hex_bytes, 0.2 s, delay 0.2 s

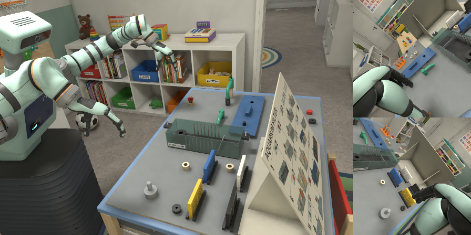R -235 361 546, 0 100 0, 100 0 -9, 81, tips 13 -10 103, 18 89 104, 3 90 105. L -83 372 1000, 0 100 0, -96 0 29, 50, tips 13 5 104, 13 -79 107, 5 -36 62. Base. Camera 1364, -6 52 85, 99 11 0

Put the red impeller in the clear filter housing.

8048038018008008000008008008008008008008008008006957319E57EA8048A197F7FF7E57FC8018827F7800800800800800800
